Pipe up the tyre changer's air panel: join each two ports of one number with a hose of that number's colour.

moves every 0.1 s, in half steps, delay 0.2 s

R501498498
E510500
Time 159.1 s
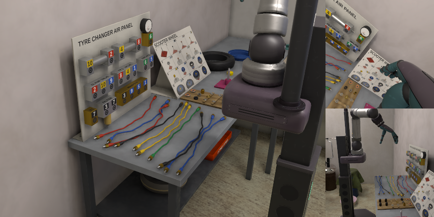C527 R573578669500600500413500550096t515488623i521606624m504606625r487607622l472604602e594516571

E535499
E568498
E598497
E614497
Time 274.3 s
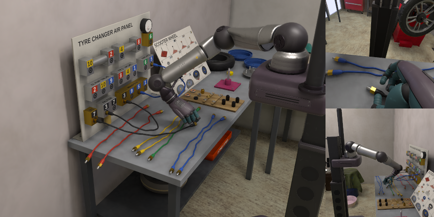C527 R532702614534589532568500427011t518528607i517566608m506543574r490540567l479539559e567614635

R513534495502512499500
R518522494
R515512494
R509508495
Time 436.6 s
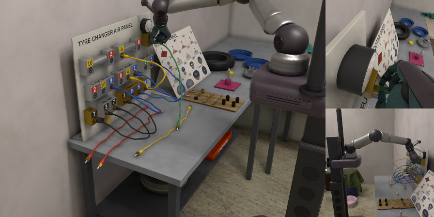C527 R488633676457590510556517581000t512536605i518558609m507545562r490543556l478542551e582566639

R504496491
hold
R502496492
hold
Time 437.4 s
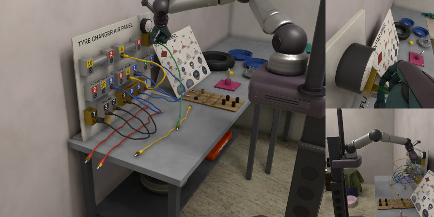C527 R488633675457590510555518582001t514536605i518558609m507545562r490543556l478542551e584565639

Rt504516491i504482488
Rt502507497i502492496
Rt500499500i500501500
Rt500497500i500503500
Rt500495500i499504500
Rt501492500i499507498m500499504r500498504l500499503
R502498499t502495501m500498507r500499503
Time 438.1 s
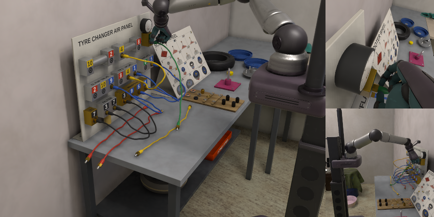C527 R488633675457590510555518582003t515534606i518560609m507545562r490543556l478542551e584565639

Rt502498501i499503499m500499508r500498507l501498506
Rm500500506r500499504l500499503
Ri500499500m500500505r500500504
Rr500500502l500500502
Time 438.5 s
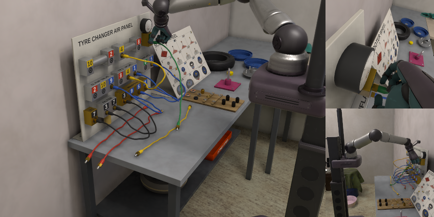C527 R488633675457590510555518582012t516528606i517566608m507543569r490542560l478540554e584565639

Rr500500502
R503498498r500500502
R512494493502496499500r500500502l500500502
R526486485504490495500r500499501
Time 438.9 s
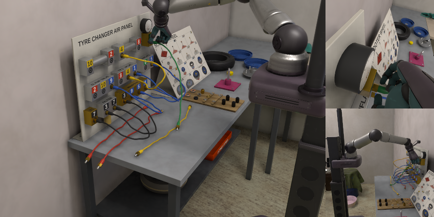C527 R488633675457590510555518582011t517528607i517566608m507543574r490541564l478540558e584565639

R546482476506482494500r500499501l501500501
R564482470508474491500
R572490465510466490500
R574500460512458489500
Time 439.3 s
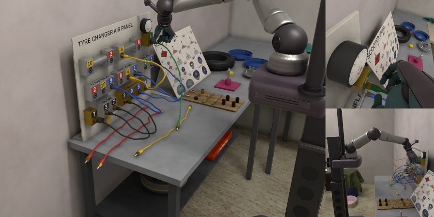C527 R492632673458590510551515585011t517528606i517566608m507543574r490540566l478540559e588562639

R570514457511456491500e582476499
R565522456511456491500e578484499
R562528455511456491500e573490499
R559532454509454492500
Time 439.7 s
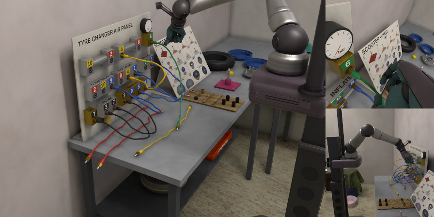C527 R506632666462592506528505596011t517528606i517566608m507543574r490540566l479540559e602556639

R557536451509454492500
R556540449507454492500
R554544446507454492500
R552548442505454493500e558508496
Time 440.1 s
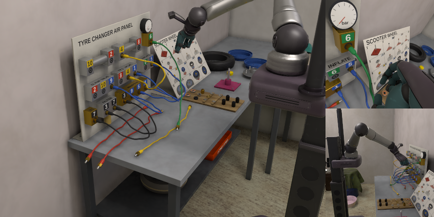C527 R516638658465594502501498600011t517528606i517566608m507543574r490540566l479540559e614554638

R550550439504454491500e553514499
R547554438504454491500
R544556436504454491500
R540560433504454491500
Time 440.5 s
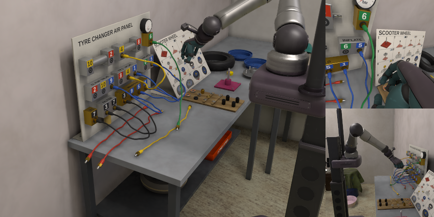C527 R525647648471596496473496596011t517528606i517566608m507543574r490540566l479540559e624554638

R533560430504454491500e524530509
R526562429507454492500
R520566426507454492500
R515568426508454493500
